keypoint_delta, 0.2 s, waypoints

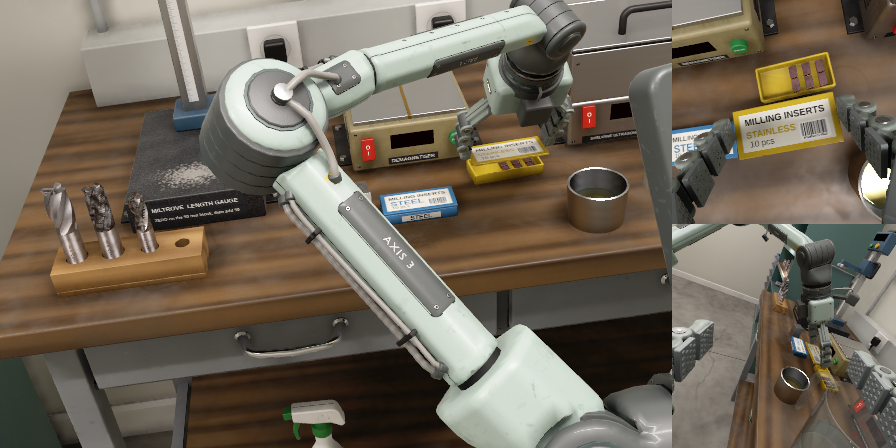R 434 407 748, -100 7 5, 3 -19 98, 116. L 154 544 916, -7 85 51, 99 0 13, 94. Camera 627, -6 58 82, 99 11 0

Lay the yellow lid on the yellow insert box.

R500500500501500500500500500 L502501516491499501509500502
